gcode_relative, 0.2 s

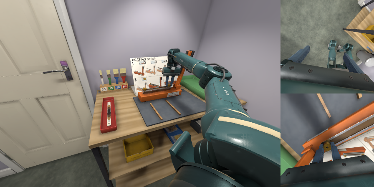R 425 -645 103, 0 0 -100, 66 75 0, 23. L 309 279 220, 0 0 -100, 0 -100 0, 110. Base. Head -42 29. Camera 96 -61 384, 65 -58 -49, -67 -74 0

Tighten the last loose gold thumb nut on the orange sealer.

T1 G91 G1 X0.0 Y0.0 Z0.0 A0.0 B0.0 C-8.0 S33.4
